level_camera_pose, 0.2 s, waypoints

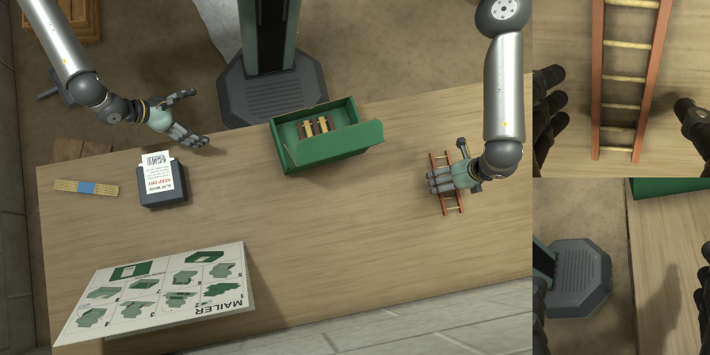R -193 1034 376, 75 65 15, 19 0 -98, 126, tips 0 -75 145, 23 74 147, 0 74 147, -23 74 147. L 535 1115 213, -2 100 0, 99 2 16, 92, tips 0 56 145, 23 -54 147, 0 -54 146, -23 -55 147. Base. Camera 2009, 0 98 20, 100 0 0
R452758344575565515519500402126t500500500i500500500m500500500r500500500 L634779303498600500599502516092t500500500i500500500m500500500r500500500 B500500500

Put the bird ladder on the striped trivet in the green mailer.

Rt500501500i500499501 L634780303498600501599502516092i500499499r500500499
